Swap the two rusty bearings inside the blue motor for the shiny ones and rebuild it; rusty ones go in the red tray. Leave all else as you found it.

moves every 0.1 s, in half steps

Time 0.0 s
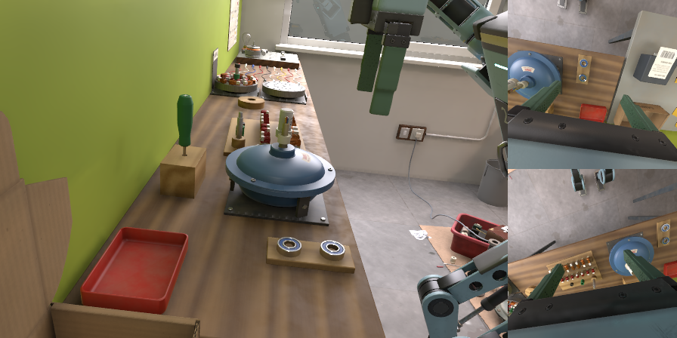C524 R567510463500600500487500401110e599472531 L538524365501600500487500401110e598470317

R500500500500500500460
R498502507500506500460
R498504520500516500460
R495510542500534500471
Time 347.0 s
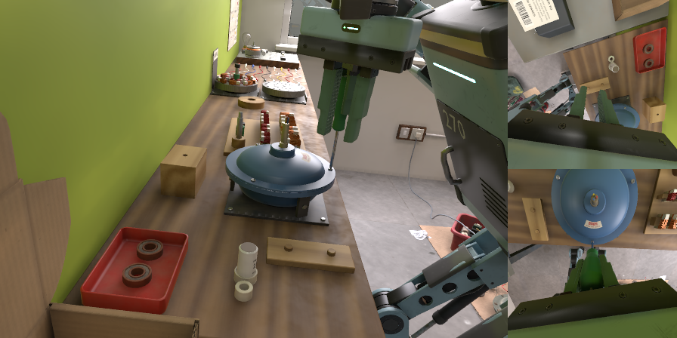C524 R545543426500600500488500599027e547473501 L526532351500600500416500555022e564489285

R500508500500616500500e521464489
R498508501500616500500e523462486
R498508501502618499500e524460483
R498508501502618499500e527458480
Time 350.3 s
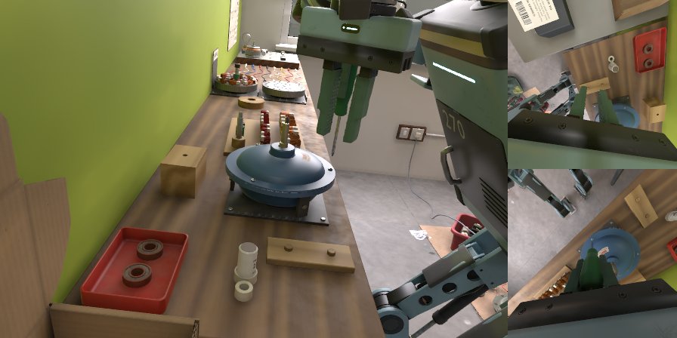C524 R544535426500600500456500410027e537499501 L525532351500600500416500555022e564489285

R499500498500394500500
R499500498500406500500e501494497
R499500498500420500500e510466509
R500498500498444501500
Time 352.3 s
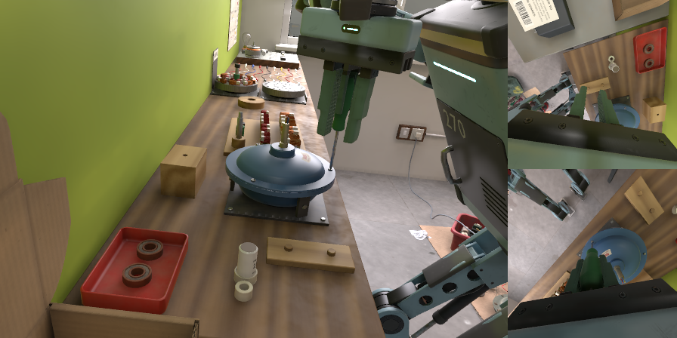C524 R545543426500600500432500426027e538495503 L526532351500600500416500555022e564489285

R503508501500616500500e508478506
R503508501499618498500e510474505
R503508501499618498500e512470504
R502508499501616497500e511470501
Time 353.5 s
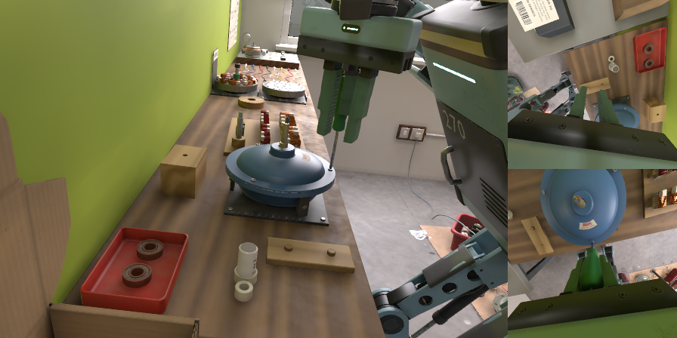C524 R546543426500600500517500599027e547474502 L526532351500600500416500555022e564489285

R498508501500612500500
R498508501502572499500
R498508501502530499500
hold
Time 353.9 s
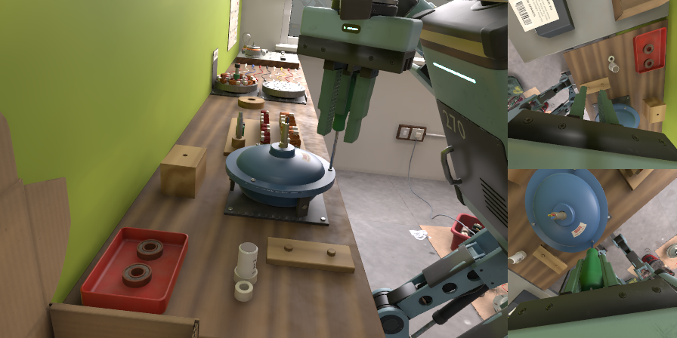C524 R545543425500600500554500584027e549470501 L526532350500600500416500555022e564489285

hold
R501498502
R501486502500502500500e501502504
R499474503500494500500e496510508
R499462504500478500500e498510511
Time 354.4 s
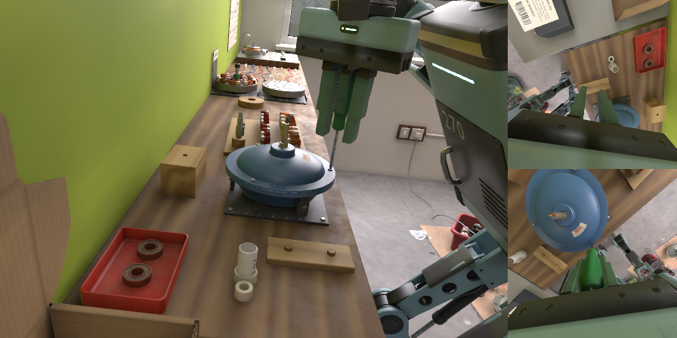C524 R545542426500600499554501584027e549471502 L525532350500600500416500555022e564489285

R501460515500452500500
R498464526500428500500
R495474542500408500500
R494488553501396502500
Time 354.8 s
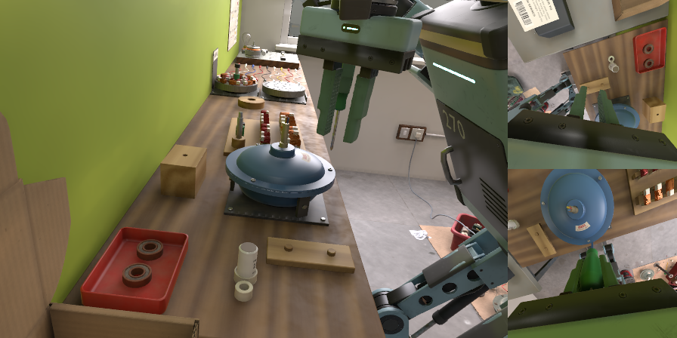C524 R545534430500600499516501599027e549476508 L526532350500600500416500555022e564489285

R489496556501392502500e503544552
R482498554500394500500e508538550
R474500549500400500500e512528542
R470500542501406502500e510526535
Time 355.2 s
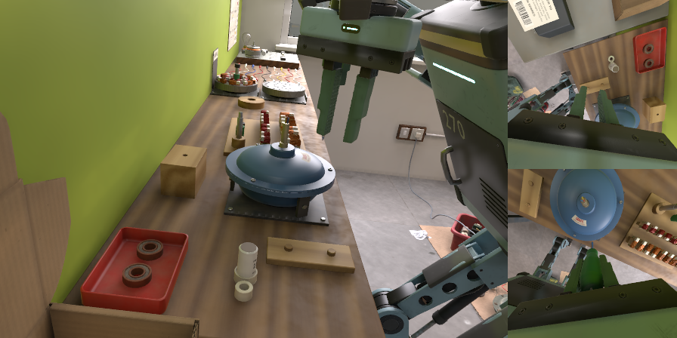C524 R542533442500600500441501581027e551484519 L526532351500600500416500555022e564489285

R464500537501406502500e503534528
R459502535500402500500e499538522
R454502532500400500500e498536518
R450500527501400502500e495532510
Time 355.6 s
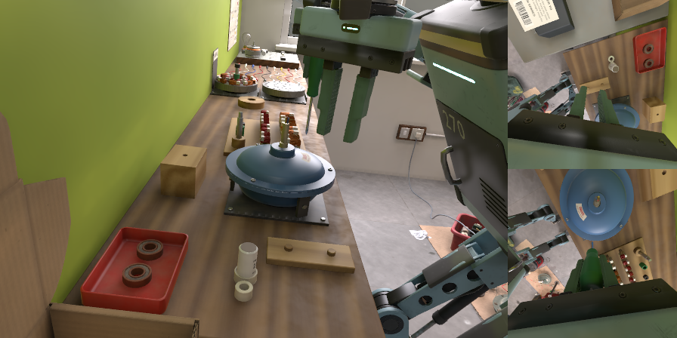C524 R533533450500600500401500514027e551491524 L525531351500600500416500555022e564489285

R450500521501402502500e492526501
R448500513500400500500e487524492
R445500506500398500500e483524487
R444500498501398502500e480518479
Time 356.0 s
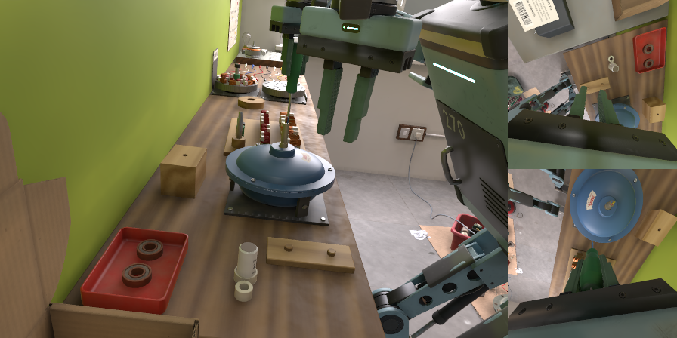C524 R523533454501600500412500452027e548497523 L526532351500600500416500555022e564489285

R446500489499398503500e478514472
R451502485498404501500e482500470
R454504484500412500500e489480472
R464504487501432502500e494482481
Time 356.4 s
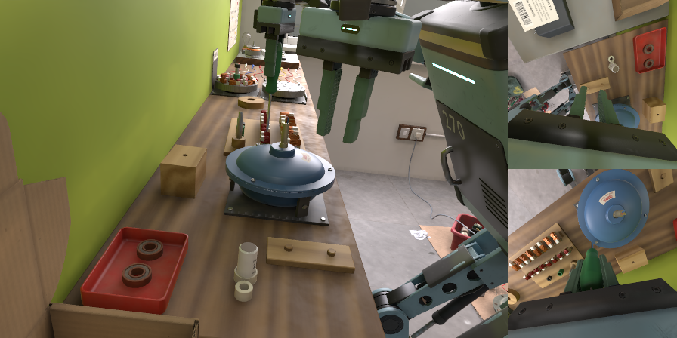C524 R512533452501600500466500406027e545497518 L525532351500600500416500555022e564489285

R478504492501456502500
R491508497500478500500
R497504499498492501500
R499502498
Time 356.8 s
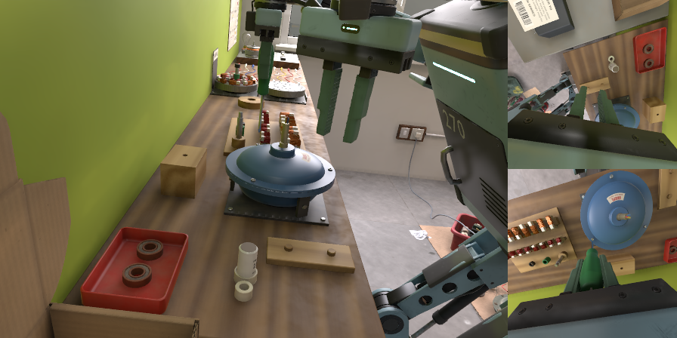C524 R507534450500600500494500400027e544497516 L525532351500600500416500555022e564489285

hold
hold
hold
R502518499502546499500
R502532499502594499500
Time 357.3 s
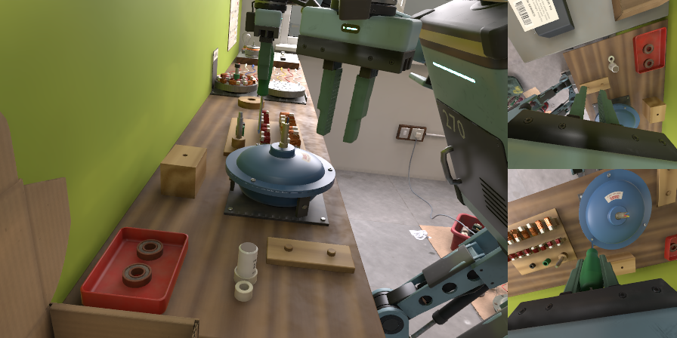C524 R508536450500600500482500402027e544497516 L526532351500600500416500555022e564489285

R502530499500612500500e504498507
R501516502500604500500e506490506
R501514502500566500500
R503518501500526500500
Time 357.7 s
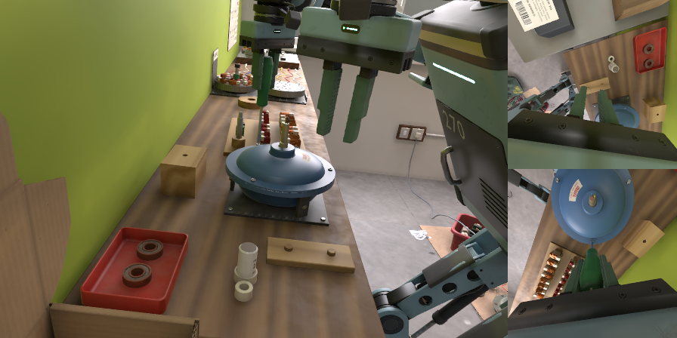C524 R508541450500600500423500436027e544497517 L526532351500600500416500555022e564489285

R500514500500508500500
R500510500500516500500
R500510500500550500500
R501510502500586500500
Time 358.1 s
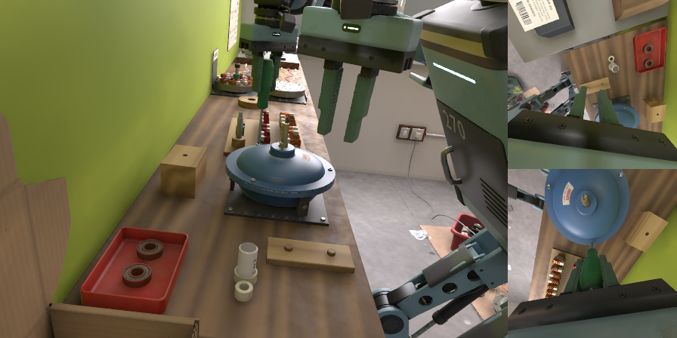C524 R508542450500600500412500452027e544497517 L526532351500600500416500555022e564489285

R501510502500602500500
R500510500500608500500e504486501
R502510499500608500500e504486501
R502510499500606500500e505488503
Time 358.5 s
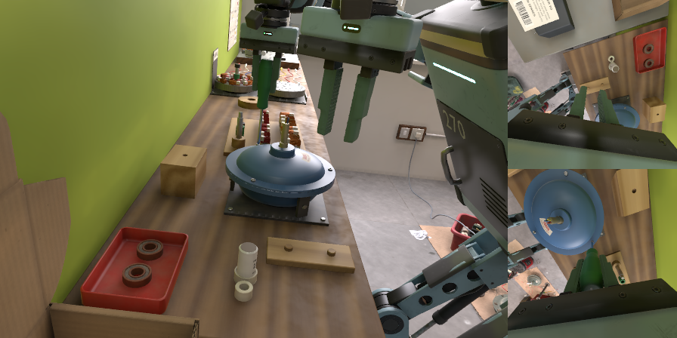C524 R508542450500600500404500528027e545494517 L526532351500600500416500555022e564489285

R502510499500606500500e504488501
R500510500499608498500e504488501
R499510498499608498500e504488501
R501510497500606500500e503486497
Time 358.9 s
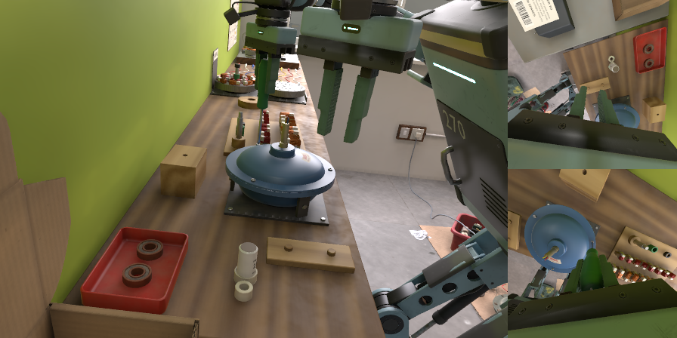C524 R509542450500600500452500588027e546491517 L526532351500600500416500555022e564489285

R501510497500608500500e503486497
R499510498500608500500e503488497
R499510498499608498500e502486493
R499510498499606498500
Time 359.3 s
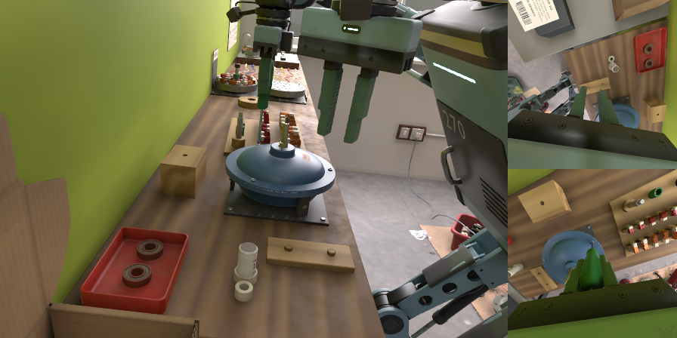C524 R509542449500600500520500598027e547487516 L526532351500600500416500555022e564489285

R499510498500606500500
R499510496500608500500
R497510497500606500500
R497510499499598498500e506480494
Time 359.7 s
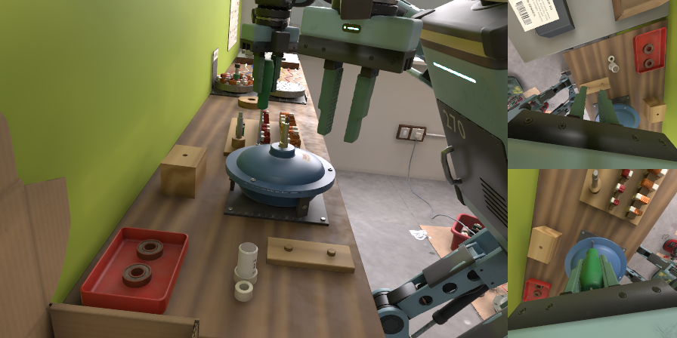C524 R509542449500600501583500555027e548484515 L526532351500600500416500555022e564489285

R497510499497564499500e505486496
R500510500500524500500e500500500
Re498504501
hold
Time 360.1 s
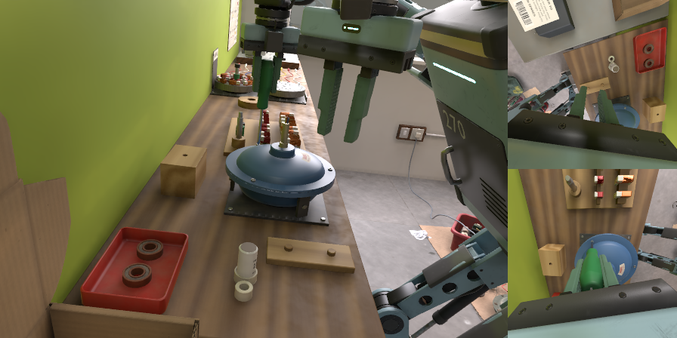C524 R508542449500600501598500520027e549481514 L526531350500600500416500555022e564489285

R498508501
R498498501
R500488500500492500500
R500480500498454501500
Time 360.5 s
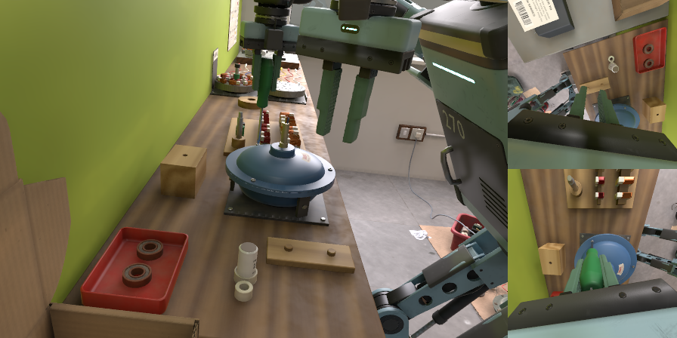C524 R508540449500600500597500526027e549481514 L525532351500600500416500555022e564489285

R502478499498414501500
R503482501500396500500
R501482502500392500500e496510501
R501482502500390500500e496508499
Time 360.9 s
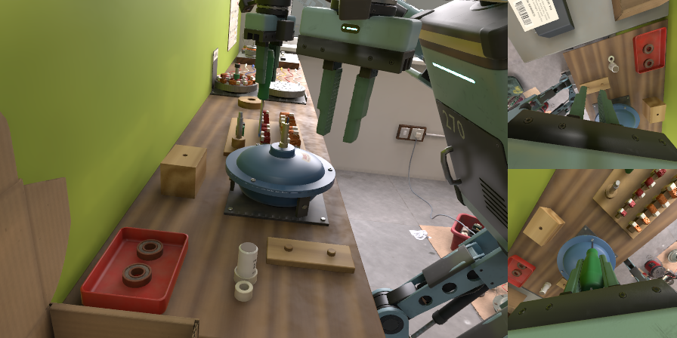C524 R509536449500600500552500586027e548484515 L525532351500600500416500555022e564489285

R501482502501390502500e497510503
R501490502501390502500e494514502
R501498502500392500500e494516502
R501500502500390500500
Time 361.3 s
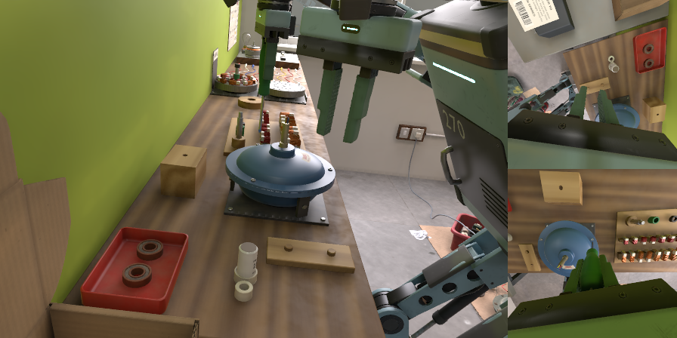C524 R509534450500600500473500596027e547487516 L526532351500600500416500555022e564489285

R498500501500392500500
R498500501500392500500
R498500501500390500500
R499500503500390500500e496512501
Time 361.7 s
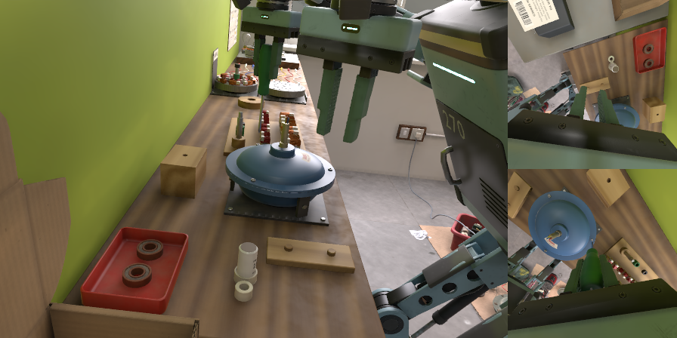C524 R508534450500600500412500547027e546491516 L525532351500600500416500555022e564489285

R498500501500392500500
R498500501500392500500
R497502499500390500500
R497500499500390500500
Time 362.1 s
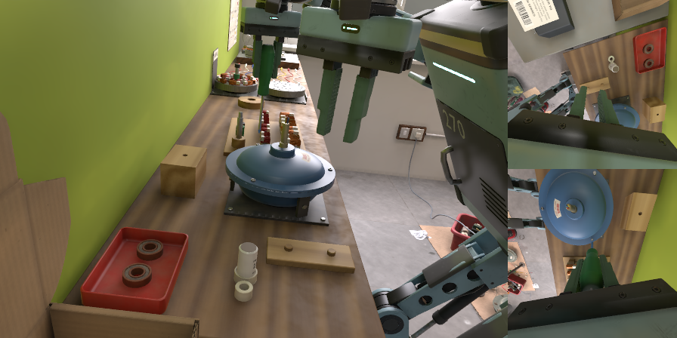C524 R508535450500600500405500468027e545495516 L525532351500600500416500555022e564489285

R499500498500390500500e495512497
R499500498500390500500
R499500498500390500500
R499500498500392500500e497508499
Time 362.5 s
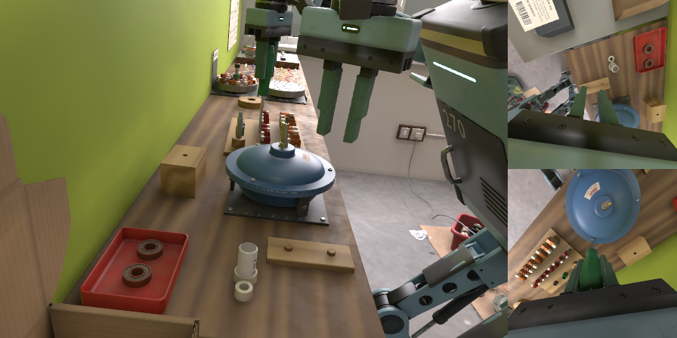C524 R508535450500600500458500409027e543498516 L526532351500600500416500555022e564488285

R499500498500394500500e503494501
R499498498500406500500e504486501
R499498498500422500500
R500500500500446500500
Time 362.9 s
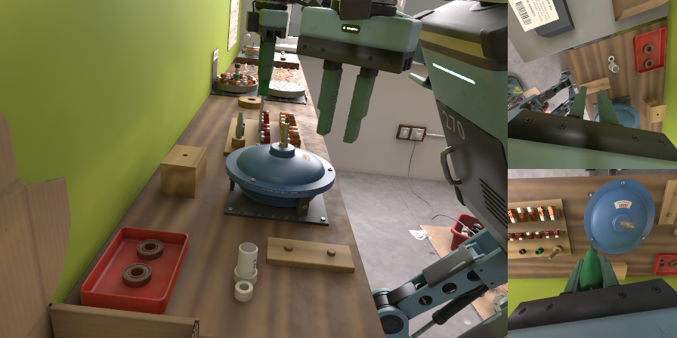C524 R508534449500600500520500402027e544497515 L526532351500600500416500555022e564489285

R500500500500470500500
R500500500500488500500
hold
hold
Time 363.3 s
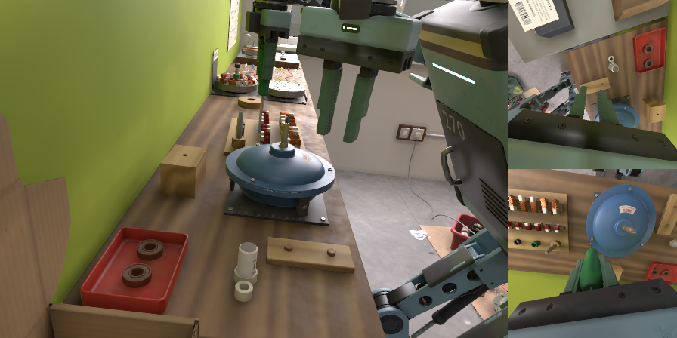C524 R508534449500600500529500404027e543497515 L526532351500600500416500555022e564489285

R501526502500510500500
R501548502500518500500
R501542502499514498500
R500520500
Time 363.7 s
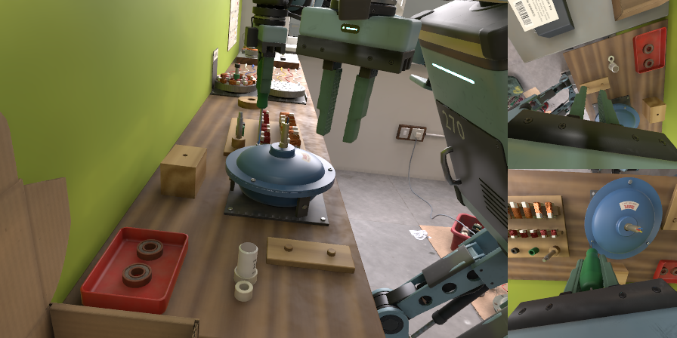C524 R508542450500600500520500402027e543501516 L525532351500600500416500555022e564489285

R500510500500506500500
R500508500500518500500
R501508502500554500500e503492501
R501510502500592500500e506486504
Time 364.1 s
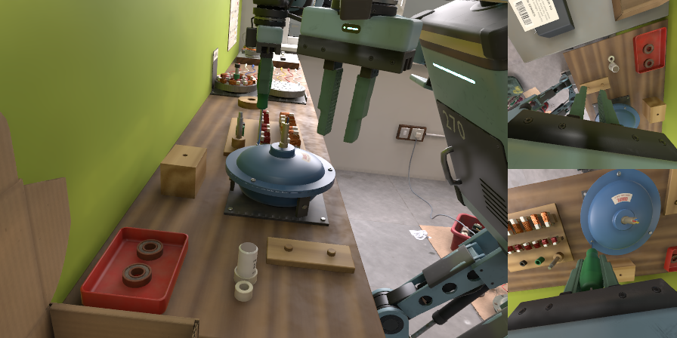C524 R508542450500600500493500400027e543500517 L526532351500600500416500555022e564489285

R501510502500612500500
R501508502499614498500
R501508502499614498500
R501508502499616498500e505486503
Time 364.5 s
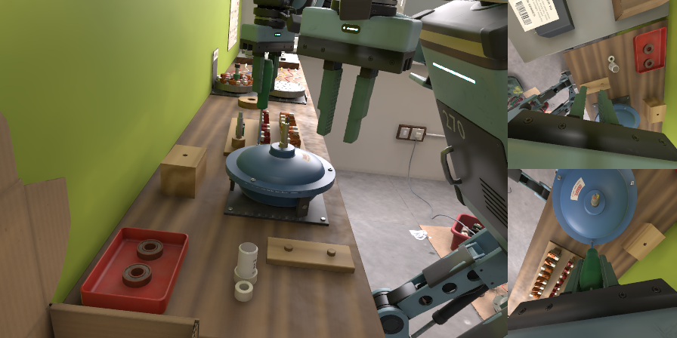C524 R508542450500600500428500431027e544498517 L526532351500600500416500555022e564489285

R503508501500616500500
R503508501500616500500
R500508500499616498500
R500508500499614498500e504486499
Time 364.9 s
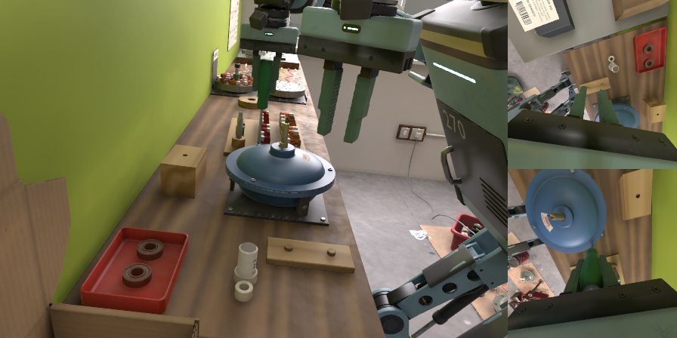C524 R508542450500600500402500519027e545495518 L526532351500600500416500555022e564489285

R502508499502616499500e506480500
R502508499502616499500e504486499
R500508500500616500500e504486499
R500508500500616500500e506482498
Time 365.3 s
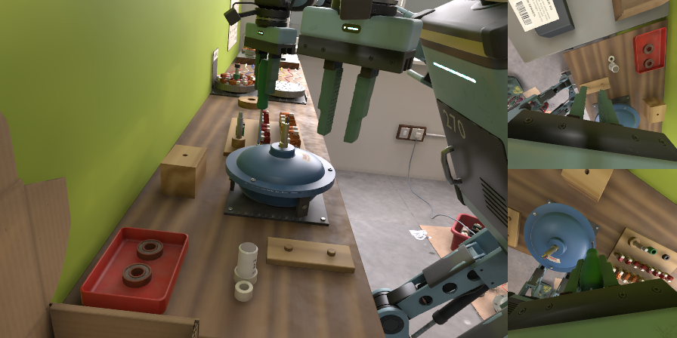C524 R509542450500600500449500586027e546491517 L526532351500600500416500555022e564489285

R500508500500616500500
R499508498502616499500
R497508499502616499500
R498508501500616500500e504482494
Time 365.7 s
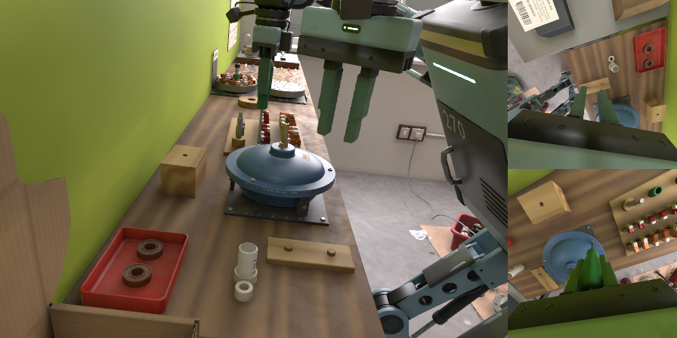C524 R509542450500600500521500598027e547487516 L526532350500600500416500555022e564489285

R498508501500616500500e507478496
R498508501500616500500e506478494
R498508501502614499500e506480494
R498508501502608499500e506480492
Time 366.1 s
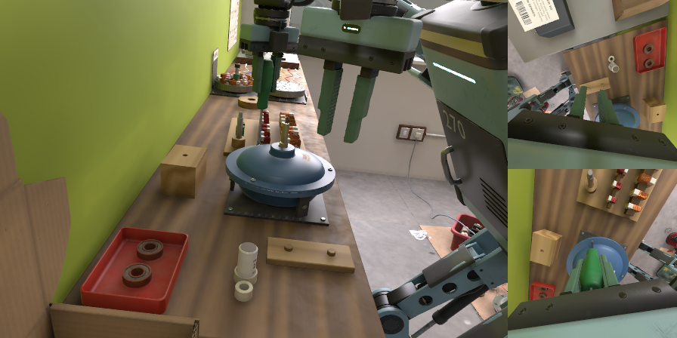C524 R508542449500600499592500540027e549483515 L526532350500600500416500555022e564489285

R499508503502570499500
hold
hold
hold
R499498503
